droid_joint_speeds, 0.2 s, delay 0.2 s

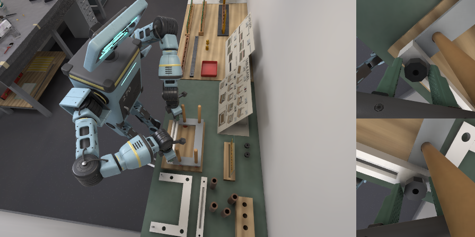R joints 119 56 -112 112 -87 78 7, 434 -286 141, 0 0 -100, 74 -67 1, 40. L joints 143 -10 -134 100 -45 44 122, 380 -42 141, 0 0 -100, 75 -66 0, 40. Torso joints 488. Base. Camera 678 -568 1084, -25 46 -85, 94 34 -9

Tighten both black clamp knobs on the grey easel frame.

[-0.01, -0.01, 0.00, 0.00, 0.00, 0.00, 0.04, 1.00, -0.02, 0.01, 0.01, -0.01, -0.01, 0.02, -0.04, 1.00, 0.001, 0.000, 0.000, 0.00]
